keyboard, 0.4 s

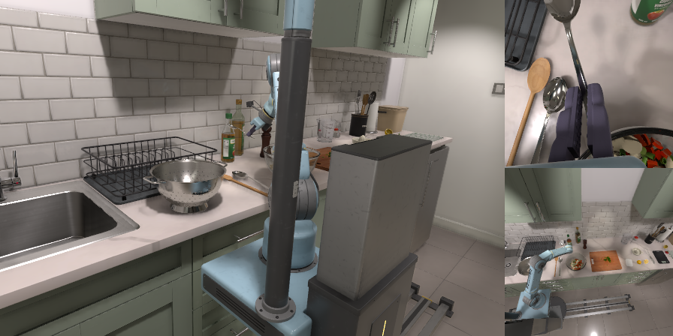R 3 264 1396, -61 76 20, 31 -1 95, 7. Base. Camera 1351, 1 29 96, 100 -5 0

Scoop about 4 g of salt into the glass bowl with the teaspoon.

> a62 f9 w35 j1 x6
